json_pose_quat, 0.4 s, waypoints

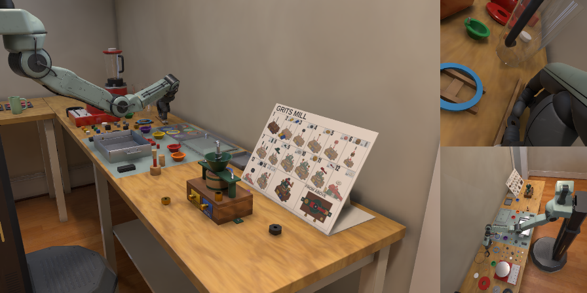R 736 328 797, 1 5 -100, 16 99 5, 8, tips 22 36 129, 24 73 131, 8 53 77, -13 50 69. Base. Camera -83 -1531 1327, 51 79 -33, 84 -54 0
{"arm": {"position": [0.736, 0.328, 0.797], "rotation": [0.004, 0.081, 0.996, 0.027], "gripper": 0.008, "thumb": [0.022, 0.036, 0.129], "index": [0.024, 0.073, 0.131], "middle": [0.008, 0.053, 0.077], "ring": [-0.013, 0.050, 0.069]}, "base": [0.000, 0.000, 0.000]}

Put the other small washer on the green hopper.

{"arm": {"position": [0.736, 0.291, 0.813], "rotation": [0.005, 0.094, 0.995, 0.027], "gripper": 0.004, "thumb": [0.022, 0.038, 0.128], "index": [0.024, 0.071, 0.130], "middle": [0.008, 0.053, 0.080], "ring": [-0.013, 0.050, 0.072]}}
